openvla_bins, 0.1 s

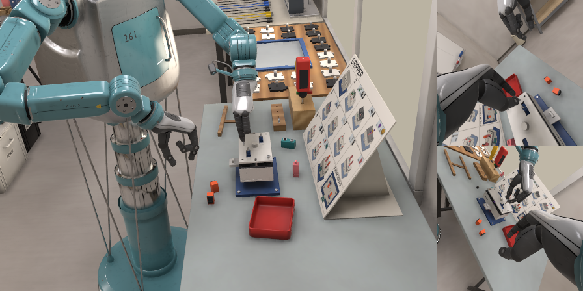R -86 29 1157, 9 86 51, 91 -28 30, 17, tips 15 24 124, 15 69 125, 7 44 74. L 62 -29 1273, 9 85 51, 2 -52 86, 0, tips 15 -35 124, 16 -56 126, 6 -44 71. Base. Camera 1599, -9 -86 -51

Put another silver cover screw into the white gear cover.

128 128 128 128 128 128 47 128 128 128 128 128 128 128 128 128 127 135 127 128 128 129 0 128 128 128 128 128 128 128 128 128 128 128 128
